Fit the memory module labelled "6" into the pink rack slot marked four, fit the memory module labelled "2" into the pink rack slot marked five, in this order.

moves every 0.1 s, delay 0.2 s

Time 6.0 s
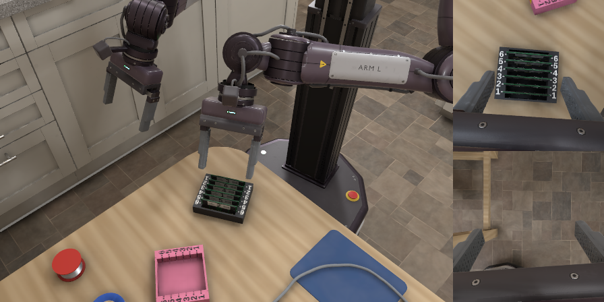C548 R440654418468591473425493566110e490620515 L494650375485584448404500528080e592611397

hold
L501501501
L501503501
L500506500
L500510500
L501513500
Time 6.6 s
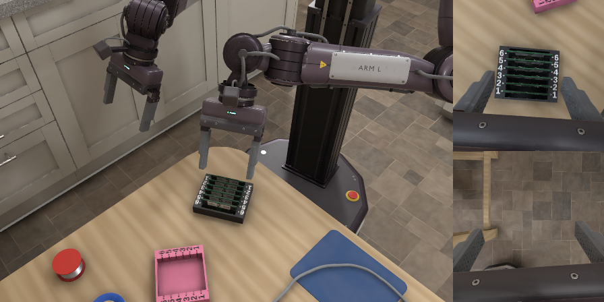C548 R440654418468591473425493566110e490620515 L494651375485584448404500528080e593611397

L501512500
L501510500
L501509501
L501507501
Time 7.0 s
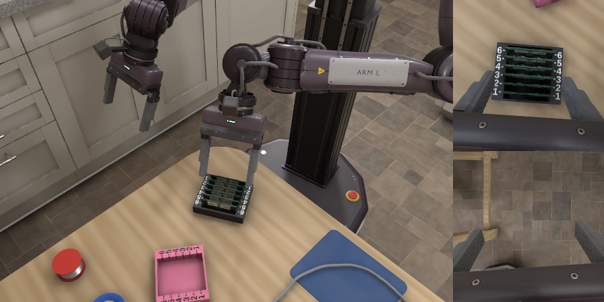C548 R440654418468591473425493566110e490620515 L494656375485584448404500528080e593610396

L501504501
L501502501
hold
hold
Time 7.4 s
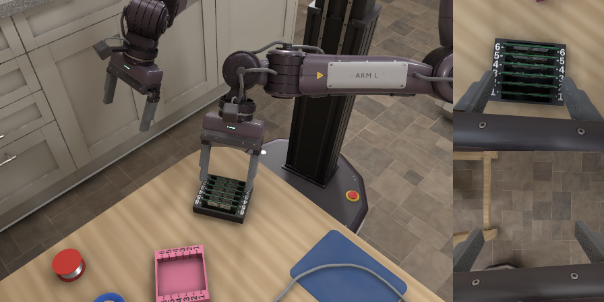C548 R440654418468591473425493566110e490620515 L494659375485584448404500528080e593610396

L501499500500500500485
hold
hold
hold
hold
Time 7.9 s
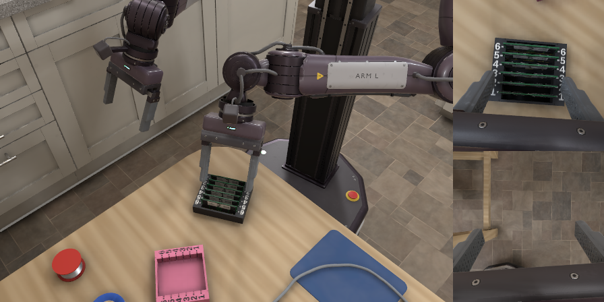C548 R440654418468591473425493566110e490620515 L494660375485584448404500528080e593610396

hold
hold
L500499501500500500495
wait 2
L501496500
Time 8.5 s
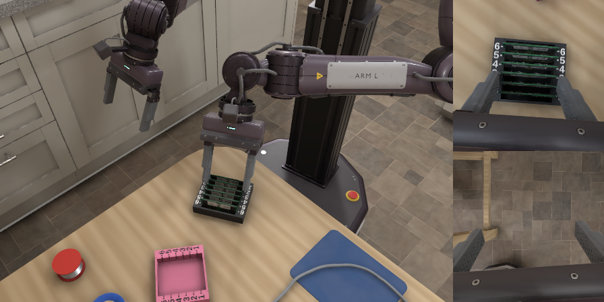C548 R440654418468591473425493566110e490620515 L494660375486584448404500528069e592610396

L501492500
L501488500
L501485501
L501483501
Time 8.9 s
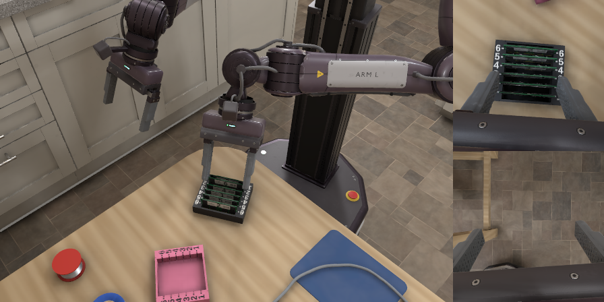C548 R440654418468591473425493566110e490620515 L494657375485584448404500528069e592610396

L500484499500501500500
L498486495500504500500
L496488490500508500500
L493490484500511500500
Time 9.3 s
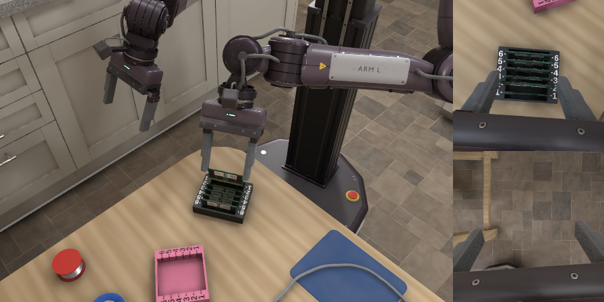C548 R440654418468591473425493566110e490620515 L494651374485585449404500529069e592611397

L491492481500514500500
L490493478499517501500
L489494476499518501500
L489495475500518500500
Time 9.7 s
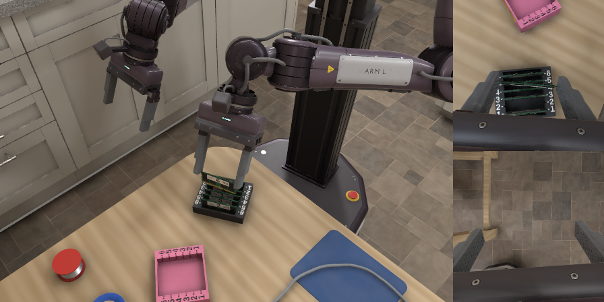C548 R440654418468591473425493566110e490620515 L490647367476585453412500547069e593613401

L489497475500518500500
L489498476500518500500e482501504
L489498476500518500500e480497498
L490499476500518500500e478495494
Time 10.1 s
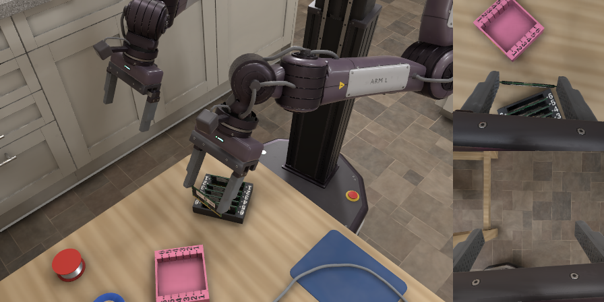C548 R440654418468591473425493566110e490620515 L485646355463584461428500570069e588616407

L490499476500518501500e478492489
L490500476500518501500
L490501477500518500500
L491502478500518500500
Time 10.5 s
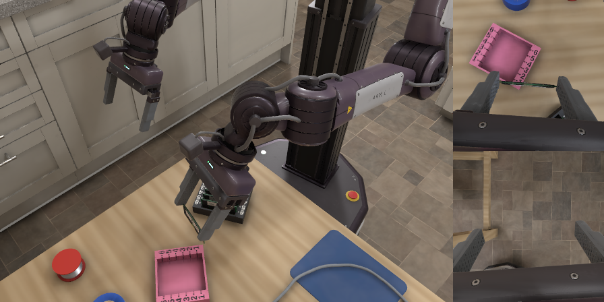C548 R440654418468591473425493566110e490620515 L480646344453584473450500587069e579614405

L492502480500516500500
L494503483500513500500
L495504487499511500500
L497505491499508500500
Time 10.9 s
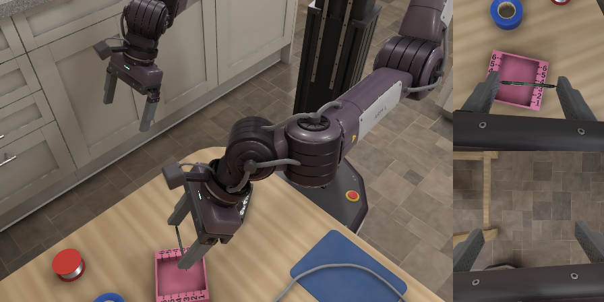C548 R440654417468591473426493566110e490620515 L475647335448584486474500597069e571606395

L498506494500505500500
L499506497
L500504499
hold
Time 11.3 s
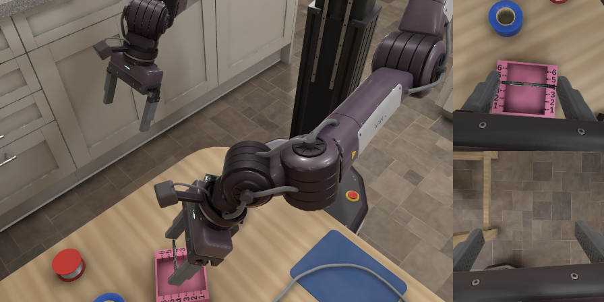C548 R440653418468591473426493566110e490620516 L473650331447585492485500599069e568600389

hold
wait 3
L501501501
L501502501
L501504501
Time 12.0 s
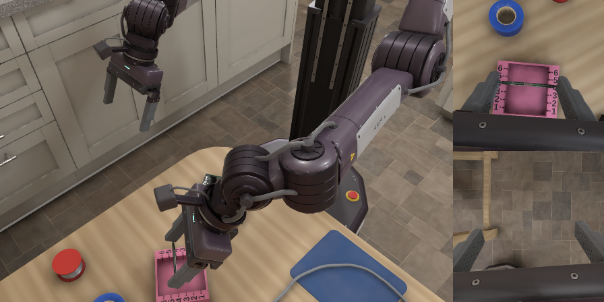C548 R440654418468591473425493566110e490620516 L473651331447584492485500599069e568599389

L501504501
L501504501
L501504501
L501504501
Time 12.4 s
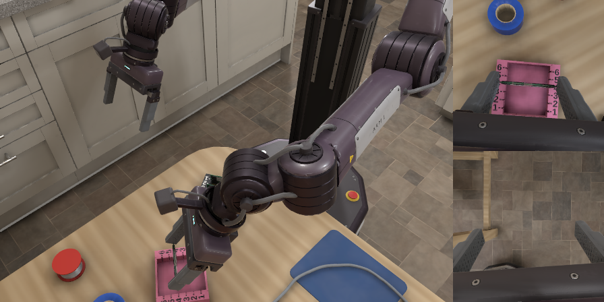C548 R440654418468591473425493566110e490620516 L473653331447585492485500599069e568600389

L501504501
L501503501
L501503501
L501502501
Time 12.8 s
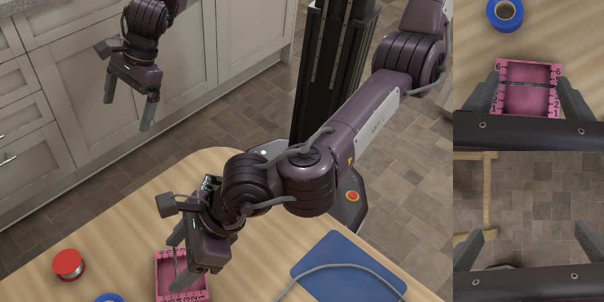C548 R440653418468591473425493566110e490620516 L473655331447585492485500599069e568600389

L501502501
L501502501
L501503501
L501504501
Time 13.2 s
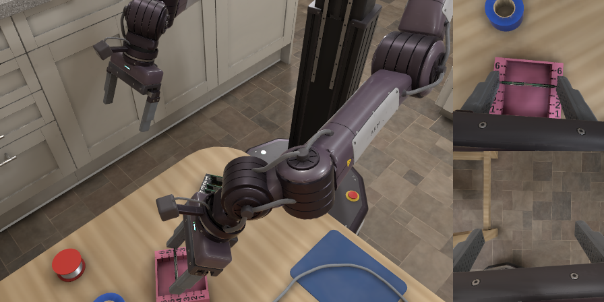C548 R440654418468591473425493566110e490620516 L473657331447585492485500599069e568600389

L501504501
L501504501
L501504501
L500502501
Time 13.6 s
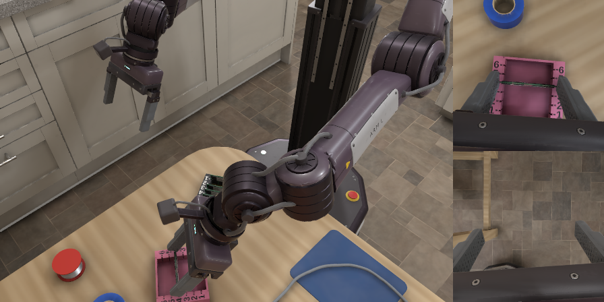C548 R440654418468591473425493566110e490620516 L473659330447585492485500599069e568600389

L501501501
hold
hold
L501501501500500500511
hold
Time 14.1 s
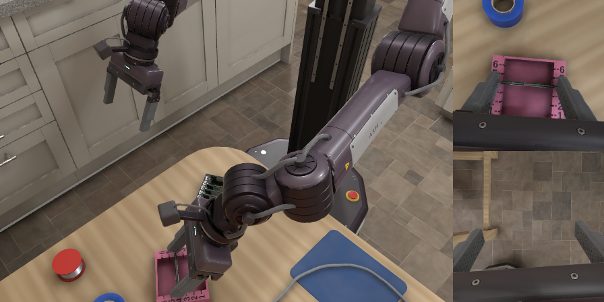C548 R440653418468591473425493566110e490620515 L473660331447584492485500599069e567600389

hold
hold
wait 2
L501496501
L501493501
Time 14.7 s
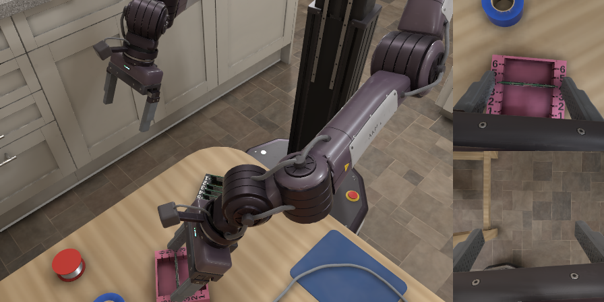C548 R440654417468591473426493566110e490620515 L473660330447584492485500599080e567600389

L501488501
L502482501
L503480504500497500500
L505482509500492500500
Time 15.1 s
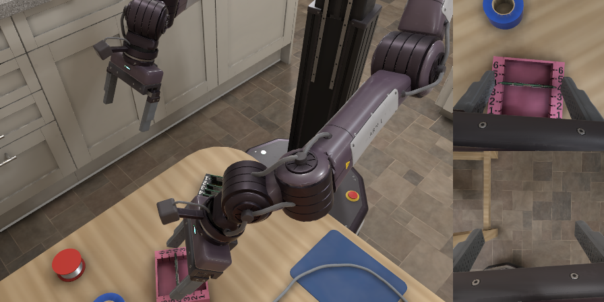C548 R440653418468591473426493566110e490620516 L473658331447584492485500599080e568600389

L507486513500488500500
L508489515500485500500
L508492516501483499500
L509494517501482499500
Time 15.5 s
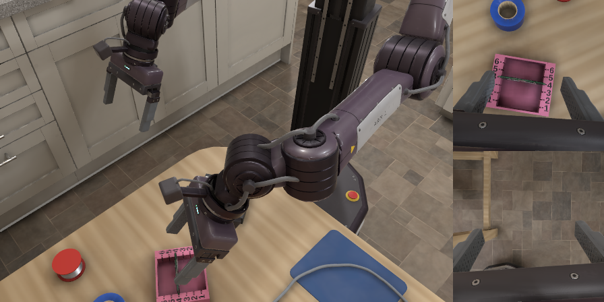C548 R440654418468591473425493566110e490620516 L475650334448584486474500597080e571605393

L509496517500482500500
L510497518500483500500
L510498518501483499500
L510499517501482499500
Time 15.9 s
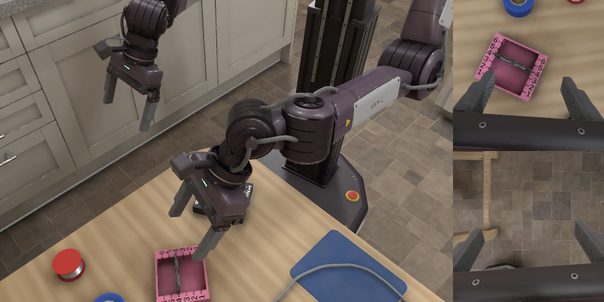C548 R440654418468591473425493566110e490620515 L479648341455585473449500586080e576612402

L510499517500482500500
L511500517500483500500
L511501518500483499500
L510501518500483499500
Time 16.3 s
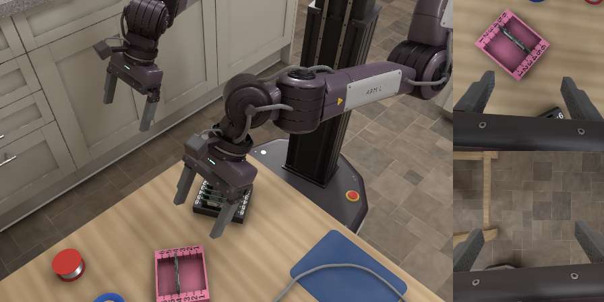C548 R440654418468591473425493566110e490620515 L483647348464586463428499569080e583615405

L510503517501483500500
L510504517501483500500
L509504515500486499500
L508505512500489499500
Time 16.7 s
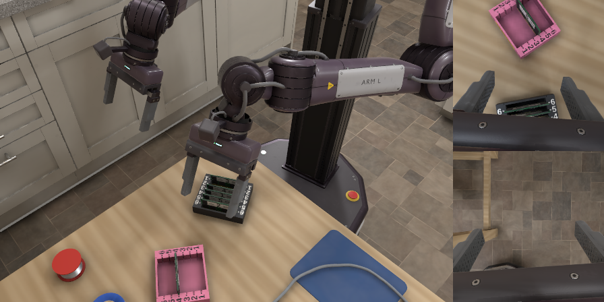C548 R440654418468591473425493566110e490620515 L487648356475586456412499548080e587614404

L506507510500491500500
L504507507500494500500
L503506504500497500500
L502505502
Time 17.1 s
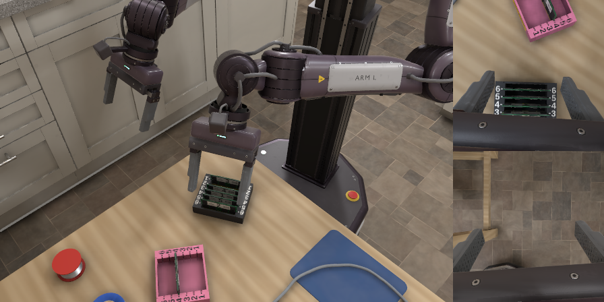C548 R440654418468591473425493566110e490620515 L490651362485586452405500530080e588613401

L501504501
hold
hold
hold
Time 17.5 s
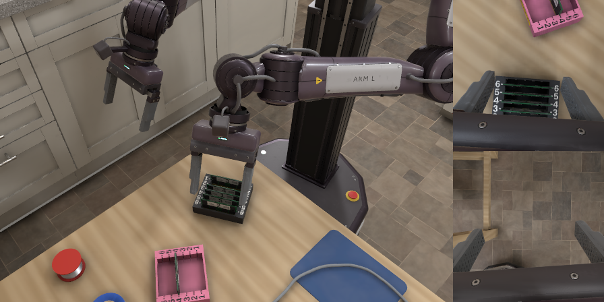C548 R440654418468591473425493566110e490620515 L491653363486586452404500528080e588613400

hold
L501499500
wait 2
L501502501
L501505500
L501509500
L500511500
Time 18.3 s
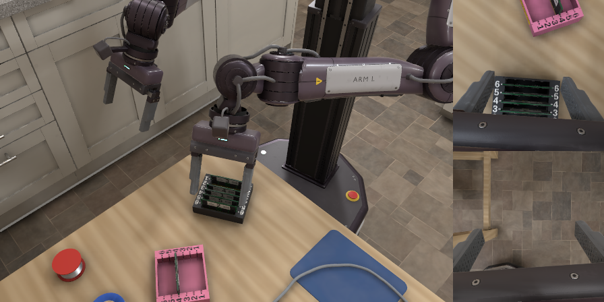C548 R440654418468591473425493566110e490620515 L491654363486586452404500528080e588613400

L500511500
L501509501
L501507501
L501504501
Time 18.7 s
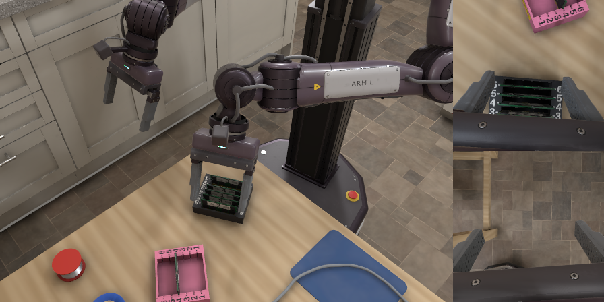C548 R440654418468591473425493566110e490620515 L491658362486586452404500528080e588613400

hold
L501500500
L501500500500500500485
hold
hold
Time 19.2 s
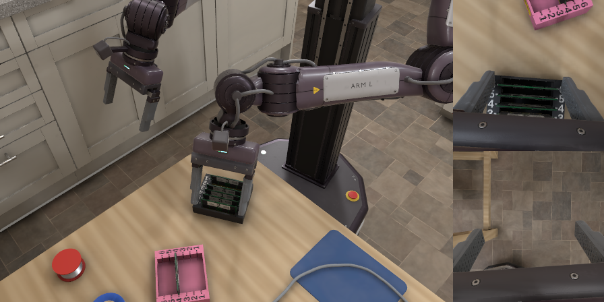C548 R440654418468591473425493566110e490620515 L491661362486586452404500528080e588613400

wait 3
L501499501500500500495
hold
hold
L501495500
L501491500
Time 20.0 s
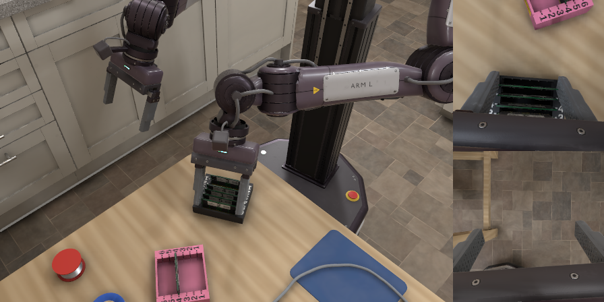C548 R440654418468591473425493566110e490620515 L491661362486586452404500528069e588613400

L501487501
L501485501
L501484500
L500484499
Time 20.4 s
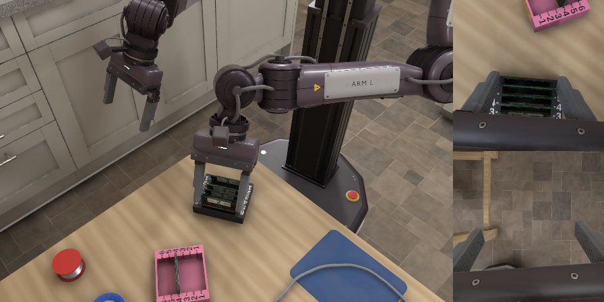C548 R440654418468591473425493566110e490620515 L491658362486586452404500528069e588613400

L498486496500503500500
L495487492500508500500
L493490489500512500500
L491492486500514500500
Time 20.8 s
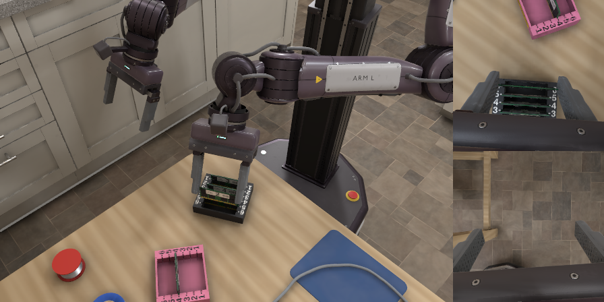C548 R440654418468591473425493566110e490620515 L490651361485586452404500530069e588613401

L490494483500516500500
L489495482500518501500
L489496482500519501500
L489496483500519500500
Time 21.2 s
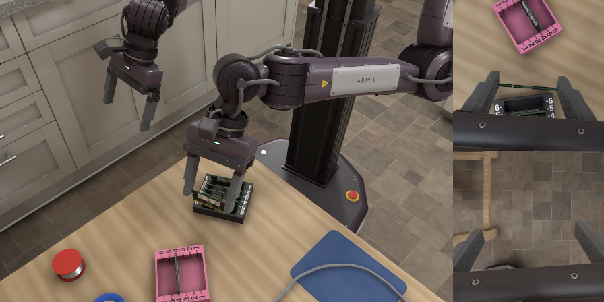C548 R440654418468591473425493566110e490620515 L486647355476587457413500549069e585614404

L489497483499518500500e483495497
L489498482499518501500e483492492
L489498482500518501500
L489499483500518500500
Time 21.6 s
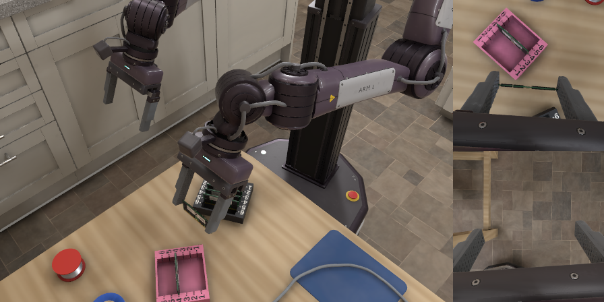C548 R440653418468591473425493566110e490620515 L480646347464587465431500572069e579614406

L490500483500518500500
L490501483500518500500
L490502484500518500500
L491503485500516500500
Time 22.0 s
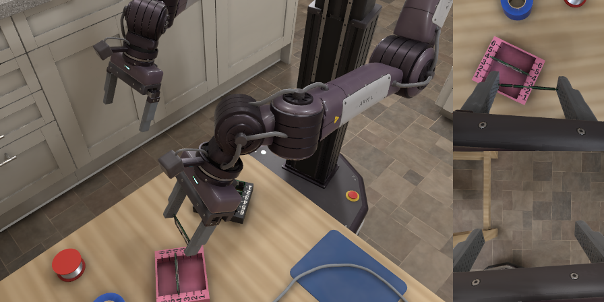C548 R440654418468591473425493566110e490620516 L475647339456587477454500589069e571609401

L494503488500513501500
L496504491500511501500
L497505493500508500500
L498506495500505500500
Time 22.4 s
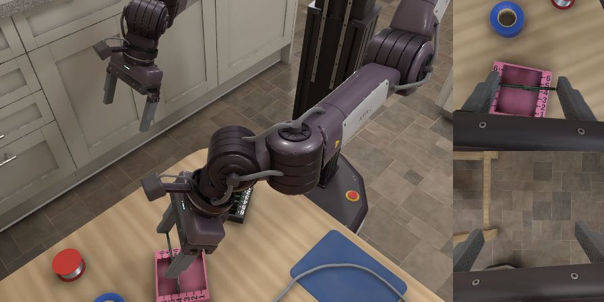C548 R440654417468591473426493566110e490620516 L471649332451586488477500597069e564601392

L500506498
L501504500
hold
hold
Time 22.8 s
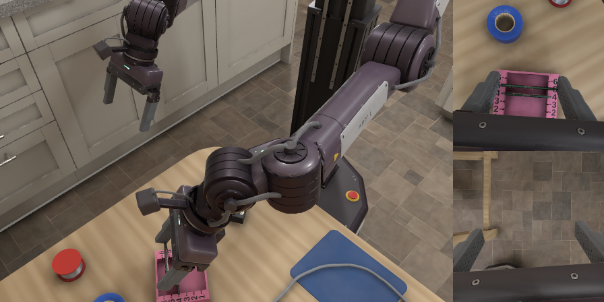C548 R440654418468591473425493566110e490620516 L469651330450586493485500599069e562596389

hold
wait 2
L501501501
L501503501
L501503502
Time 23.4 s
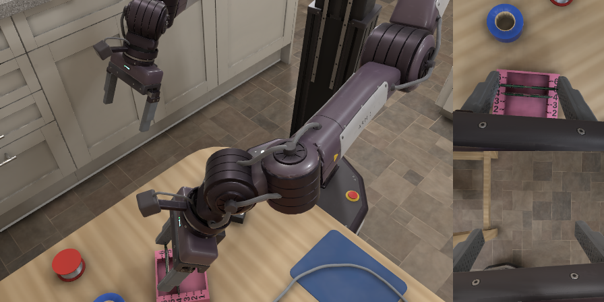C548 R440654418468591473425493566110e490620516 L469652330450586493485500599069e562596389

L501503502
L501504501
L501504501
L501504501
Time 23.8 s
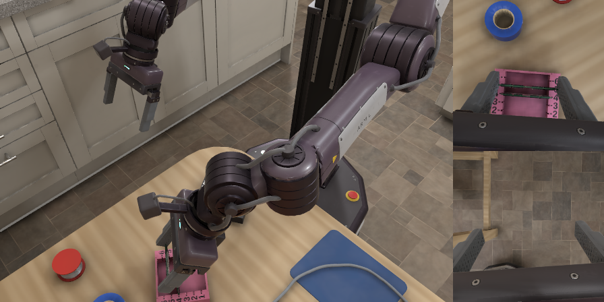C548 R440654418468591473425493566110e490620516 L469654330450586493485500599069e562596389

L501504501
L501503501
L501502501
L502502501
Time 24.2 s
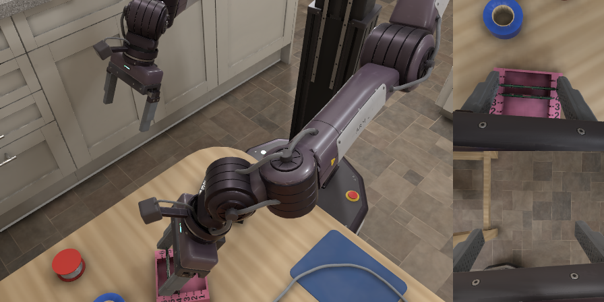C548 R440654418468591473425493566110e490620516 L469657330450586493485500599069e562596389

L502502501
L501503501
L501505501
L501507501
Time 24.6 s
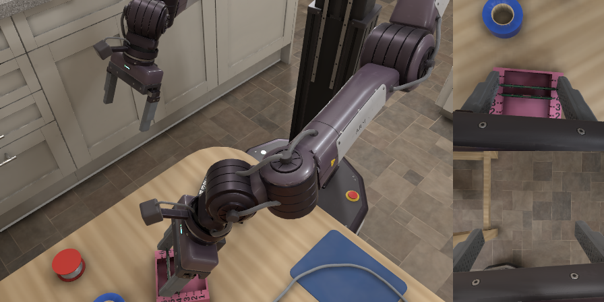C548 R440653418468591473425493566110e490620516 L469657330450586493485500599069e562596389

L501510501
L500506501
L501502501
L502501501
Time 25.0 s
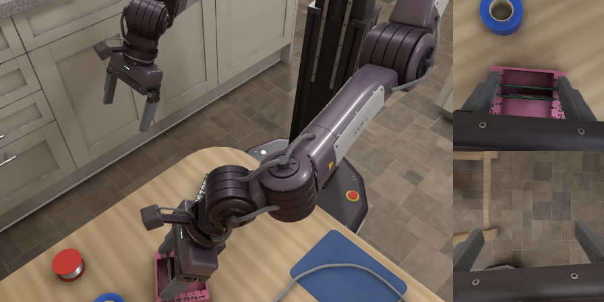C548 R440654417468591473425493566110e490620515 L469661330450586493485500599069e562596389

L502501501
hold
hold
L501499501500500500500
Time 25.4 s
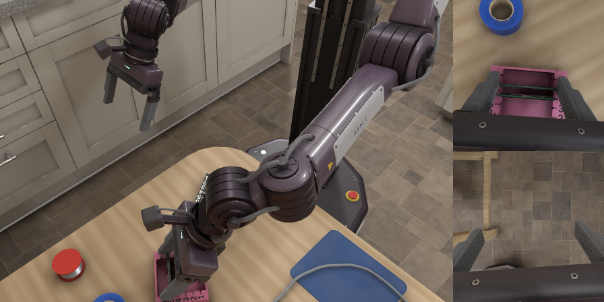C548 R440653418468591473426493566110e490620516 L469661330450586493485500599069e562596389

hold
hold
hold
L501499501500500500511
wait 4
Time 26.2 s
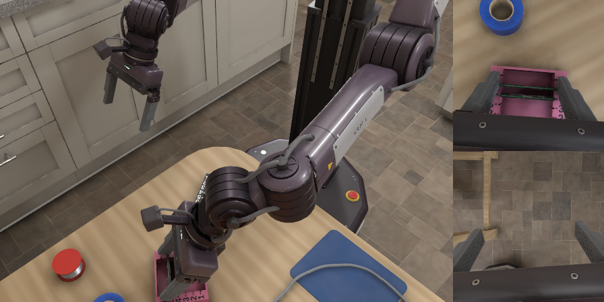C548 R440653418468591473425493566110e490620516 L469661330450586493485500599069e562596389

hold
L501497501
L502495501
L502490502
L502483502
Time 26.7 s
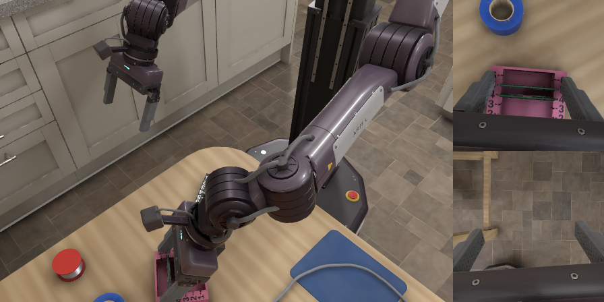C548 R440654418468591473425493566110e490620516 L469661330450586493485500599080e562596389

L503475503
L504469506
L506467508
L506469509
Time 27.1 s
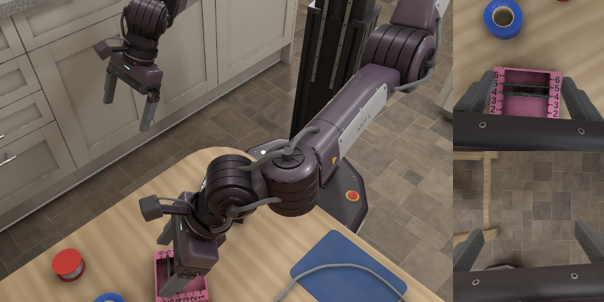C548 R440654418468591473425493566110e490620516 L470654330450586493485500599080e563597389

L505476507
L504484505
L503491503
L502496502
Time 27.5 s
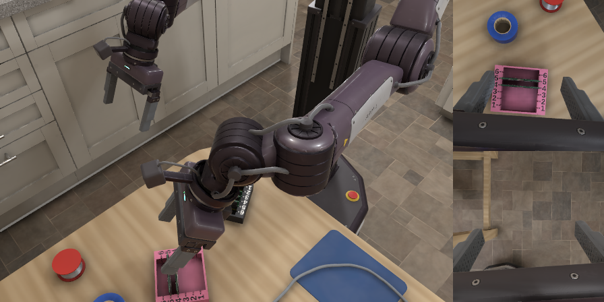C548 R440653418468591473425493566110e490620516 L472642333450586492485500599080e563599391

hold
L501499501
hold
hold
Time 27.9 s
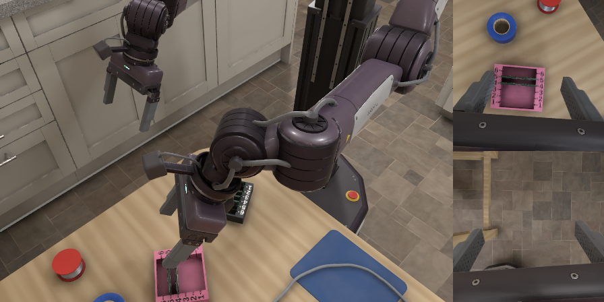C548 R440654418468591473425493566110e490620516 L472639334450586493485500599080e563599391

hold
hold
hold
hold
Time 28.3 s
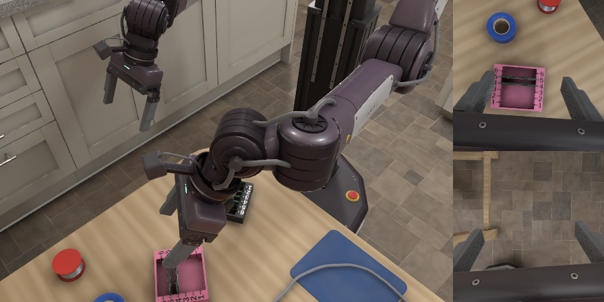C548 R440653418468591473425493566110e490620516 L472639334450586493485500599080e563599391

hold
hold
hold
hold
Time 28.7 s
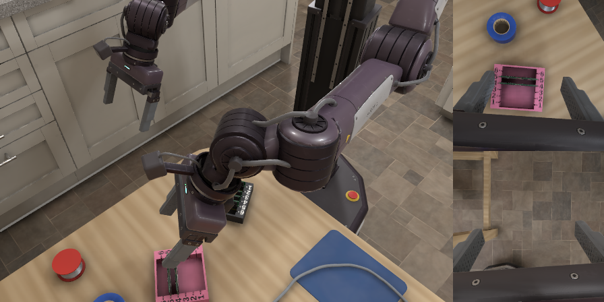C548 R440654418468591473425493566110e490620516 L472639334450586493485500599080e563599391

done
